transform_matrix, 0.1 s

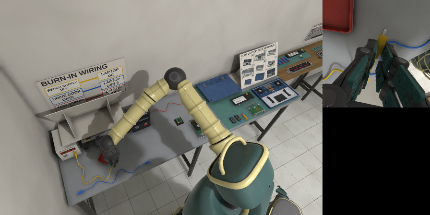R 677 17 99, 0 2 -100, -98 -18 0, 11. Base. Camera 175 324 1325, 32 -53 -79, -83 -55 3
matrix: 0.182 -0.983 -0.001 0.677 -0.983 -0.182 0.019 0.017 -0.019 -0.003 -1.000 0.099; gripper: 0.011
base: 0.000 0.000 0.000

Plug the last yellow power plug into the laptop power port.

matrix: 0.461 -0.887 0.014 0.725 -0.887 -0.461 -0.008 0.031 0.014 -0.009 -1.000 0.115; gripper: 0.000
